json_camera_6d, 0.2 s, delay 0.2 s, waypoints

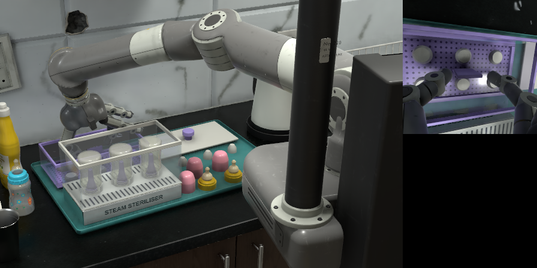R -280 31 1744, 9 66 74, 83 -46 31, 57, tips 0 -41 176, 30 125 157, 0 39 178, -30 121 161. Base. Camera 874, 1 -90 -44
{"arm": {"position": [-0.280, 0.031, 1.744], "rotation": [-0.543, -0.592, 0.596, 0.835, -0.458, 0.305], "gripper": 0.057, "thumb": [0.000, -0.041, 0.176], "index": [0.030, 0.125, 0.157], "middle": [0.000, 0.039, 0.178], "ring": [-0.030, 0.121, 0.161]}, "base": [0.000, 0.000, 0.000]}

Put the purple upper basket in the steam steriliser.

{"arm": {"position": [-0.281, 0.041, 1.749], "rotation": [-0.542, -0.595, 0.593, 0.836, -0.451, 0.312], "gripper": 0.040, "thumb": [0.000, -0.033, 0.176], "index": [0.030, 0.124, 0.158], "middle": [0.000, 0.030, 0.178], "ring": [-0.030, 0.125, 0.156]}, "base": [0.001, 0.000, 0.000]}
